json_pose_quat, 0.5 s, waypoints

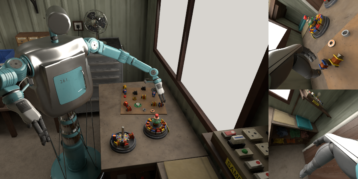R 451 -374 437, 0 0 -100, 100 0 0, 96, tips 15 -12 123, 21 106 124, 4 106 125. L 460 559 79, 19 24 -95, -79 61 0, 39, tips 15 -20 124, 24 -74 126, 7 -74 125. Base. Camera 1038 -567 960, -51 67 -54, 79 62 2
{"right": {"position": [0.451, -0.374, 0.437], "rotation": [0.000, 0.707, 0.707, 0.001], "gripper": 0.096, "thumb": [0.015, -0.012, 0.123], "index": [0.021, 0.106, 0.124], "middle": [0.004, 0.106, 0.125]}, "left": {"position": [0.460, 0.559, 0.079], "rotation": [0.138, -0.438, 0.886, 0.067], "gripper": 0.039, "thumb": [0.015, -0.020, 0.124], "index": [0.024, -0.074, 0.126], "middle": [0.007, -0.074, 0.125]}, "base": [0.000, 0.000, 0.000]}

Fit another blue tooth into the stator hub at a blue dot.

{"right": {"position": [0.451, -0.375, 0.437]}, "left": {"position": [0.460, 0.558, 0.065], "rotation": [0.141, -0.434, 0.887, 0.069], "gripper": 0.034, "thumb": [0.015, -0.023, 0.124], "index": [0.024, -0.070, 0.125], "middle": [0.007, -0.071, 0.125]}}
